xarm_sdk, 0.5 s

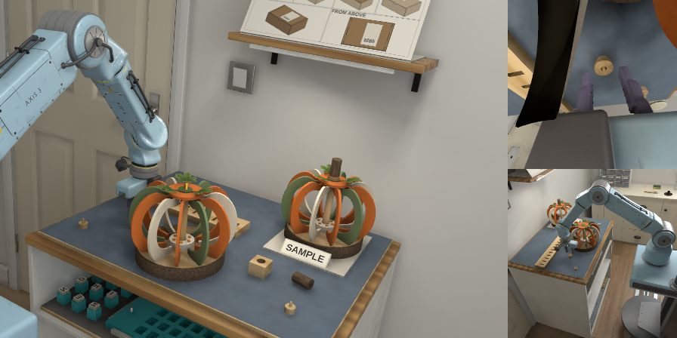R 632 62 63, 0 0 -100, -100 -1 0, 35. Base. Camera -264 -664 610, 85 41 -34, 47 -87 12
arm.set_servo_cartesian([632.3, 62.4, 62.7, 179.9, 0.0, -89.5])
arm.set_gripper_position(412)
base.move(0.0, 0.0, 0.0)

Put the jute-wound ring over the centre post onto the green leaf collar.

arm.set_servo_cartesian([631.8, 62.7, 41.6, 179.9, 0.0, -90.0])
base.move(0.0, -0.1, 0.0)
